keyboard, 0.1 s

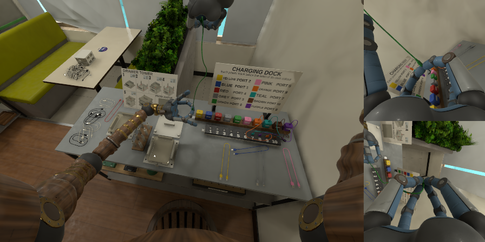R 69 193 571, -1 70 71, 72 -49 50, 11, tips 0 -19 179, 12 0 180, 0 12 180, -16 -1 179. L 68 607 505, 96 -20 -21, -21 4 -98, 0, tips 0 7 161, 140 0 163, 0 -9 162, -138 0 163. Base. Head 0 54. Camera 886, 0 81 58, 100 0 0

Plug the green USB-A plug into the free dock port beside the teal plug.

R> x11 L> index -3 0 2 ring 3 0 2
